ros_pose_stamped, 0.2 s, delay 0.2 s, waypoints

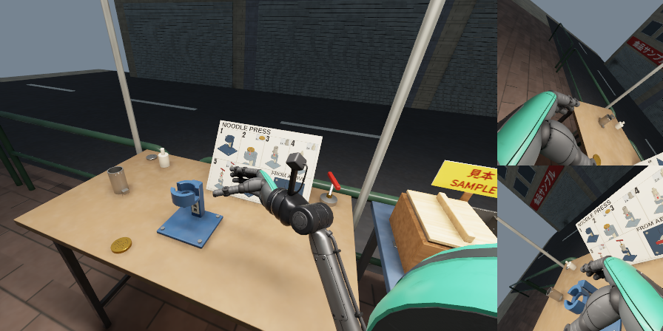R 496 -255 262, 71 68 -16, 68 -73 -9, 96, tips 15 -12 123, 21 106 124, 4 106 125, -13 107 122, -28 104 102. L 432 349 336, 51 -82 -24, -84 -54 7, 96, tips 15 12 123, 21 -106 124, 4 -106 125, -13 -107 122, -28 -104 102. Base. Head -33 26. Camera 110 -52 554, 72 -49 -49, -54 -84 4
right_pose: {position: {x: 0.4964, y: -0.2550, z: 0.2621}, orientation: {x: -0.720, y: -0.249, z: -0.590, w: 0.269}}
right_gripper: {position: 0.0960}
right_thumb: {thumb_x: 0.0150, thumb_y: -0.0120, thumb_z: 0.1231}
right_index: {index_x: 0.0211, index_y: 0.1056, index_z: 0.1242}
right_middle: {middle_x: 0.0040, middle_y: 0.1063, middle_z: 0.1253}
right_ring: {ring_x: -0.0125, ring_y: 0.1067, ring_z: 0.1216}
right_little: {little_x: -0.0281, little_y: 0.1044, little_z: 0.1022}
left_pose: {position: {x: 0.4321, y: 0.3485, z: 0.3363}, orientation: {x: 0.702, y: -0.359, z: 0.526, w: 0.318}}
left_gripper: {position: 0.0960}
left_thumb: {thumb_x: 0.0150, thumb_y: 0.0120, thumb_z: 0.1231}
left_index: {index_x: 0.0211, index_y: -0.1056, index_z: 0.1242}
left_middle: {middle_x: 0.0040, middle_y: -0.1062, middle_z: 0.1253}
left_ring: {ring_x: -0.0126, ring_y: -0.1069, ring_z: 0.1215}
left_little: {little_x: -0.0281, little_y: -0.1044, little_z: 0.1022}
base: {forward: 0.0000, left: 0.0000, turn_left: 0.000}
head: {pan: -0.578, tilt: 0.452}

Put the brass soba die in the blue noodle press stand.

right_pose: {position: {x: 0.4977, y: -0.2531, z: 0.2623}, orientation: {x: -0.721, y: -0.249, z: -0.588, w: 0.269}}
left_pose: {position: {x: 0.4335, y: 0.3502, z: 0.3353}, orientation: {x: 0.703, y: -0.358, z: 0.525, w: 0.319}}
base: {forward: 0.0482, left: 0.0510, turn_left: -0.112}
head: {pan: -0.568, tilt: 0.453}
